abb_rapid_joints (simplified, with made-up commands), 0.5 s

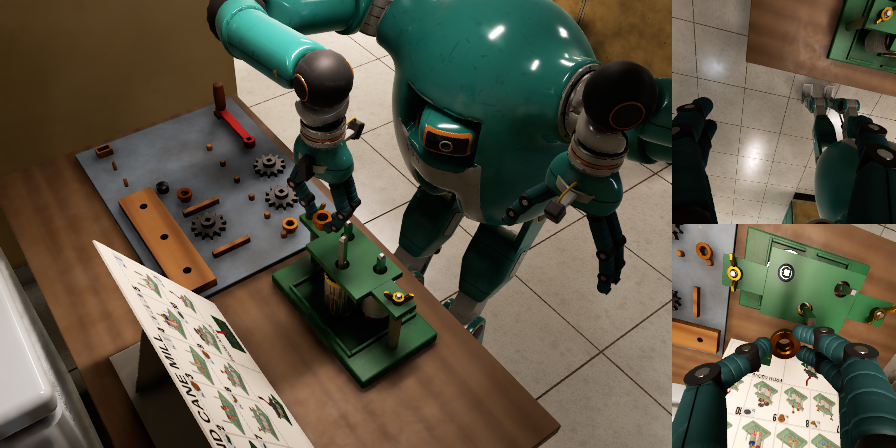R joints 122 34 -68 84 103 -100 -20, 466 37 245, 0 0 -100, -17 99 0, 20, tips 0 -20 145, 12 16 146, -12 19 146. L joints -1 114 55 118 -55 104 -42, 323 333 306, 0 0 -100, 0 -100 0, 126, tips 0 75 145, 12 -74 147, -12 -74 147. Torso joints 425. Base. Camera 926 521 928, -49 -48 -73, -72 70 2
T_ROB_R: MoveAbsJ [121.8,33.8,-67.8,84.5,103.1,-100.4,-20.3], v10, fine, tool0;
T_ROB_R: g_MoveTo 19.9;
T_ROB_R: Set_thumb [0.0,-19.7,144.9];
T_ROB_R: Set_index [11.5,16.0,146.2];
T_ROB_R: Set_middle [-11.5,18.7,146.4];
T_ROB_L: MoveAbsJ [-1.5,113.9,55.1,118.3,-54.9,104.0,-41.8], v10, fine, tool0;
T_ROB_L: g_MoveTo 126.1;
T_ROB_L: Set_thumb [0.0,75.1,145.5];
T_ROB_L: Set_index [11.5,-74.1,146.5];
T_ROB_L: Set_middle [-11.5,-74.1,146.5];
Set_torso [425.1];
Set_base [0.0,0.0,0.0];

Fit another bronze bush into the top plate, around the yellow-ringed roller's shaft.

T_ROB_R: MoveAbsJ [123.0,29.7,-68.3,83.2,103.3,-99.0,-15.9], v80, fine, tool0;
T_ROB_R: g_MoveTo 4.9;
T_ROB_R: Set_thumb [0.0,-9.9,141.1];
T_ROB_R: Set_index [11.5,8.6,143.7];
T_ROB_R: Set_middle [-11.5,9.9,143.6];
T_ROB_L: MoveAbsJ [-1.5,113.9,55.0,118.3,-54.9,103.9,-41.8], v10, fine, tool0;
